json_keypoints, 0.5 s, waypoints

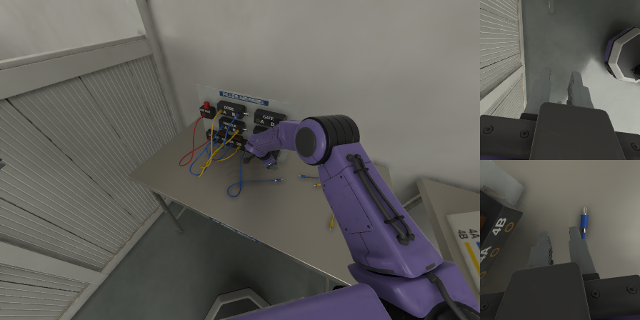R 624 -281 100, 14 -51 -85, -99 -11 -10, 25. L 534 567 382, 19 -20 -96, -71 -71 0, 25. Base. Head -11 46. Camera 129 -14 691, 68 -13 -72, -19 -98 0
{"right": {"points": [607.0, -219.4, 201.9, 646.0, -278.5, 102.4, 601.7, -283.5, 98.1]}, "left": {"points": [510.7, 590.2, 497.6, 518.3, 551.0, 382.3, 550.0, 582.6, 382.3]}, "base": [0.0, 0.0, 0.000], "head": [-0.194, 0.801]}

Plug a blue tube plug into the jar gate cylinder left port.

{"right": {"points": [602.8, -245.1, 146.4, 618.2, -310.7, 44.6, 573.7, -305.8, 44.6]}, "left": {"points": [511.4, 589.3, 497.7, 518.8, 550.1, 382.4, 550.5, 581.7, 382.4]}}
